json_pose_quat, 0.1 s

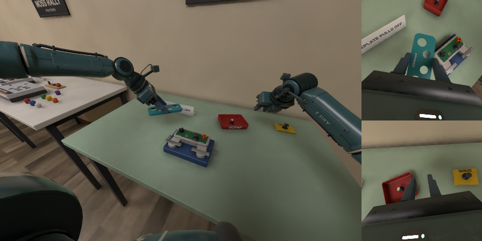R 698 -177 108, 65 11 -75, 14 -99 -2, 30. L 528 237 134, 35 -52 -78, -83 -55 0, 56. Base. Head 18 35. Camera 113 27 390, 77 25 -58, 31 -95 0
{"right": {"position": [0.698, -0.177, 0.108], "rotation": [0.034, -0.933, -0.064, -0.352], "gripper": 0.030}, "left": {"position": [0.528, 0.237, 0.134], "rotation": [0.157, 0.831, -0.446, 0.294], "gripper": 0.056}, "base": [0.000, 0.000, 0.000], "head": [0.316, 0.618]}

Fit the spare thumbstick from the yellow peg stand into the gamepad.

{"right": {"position": [0.702, -0.227, 0.108], "rotation": [0.014, -0.935, -0.025, -0.354]}, "left": {"gripper": 0.047}}
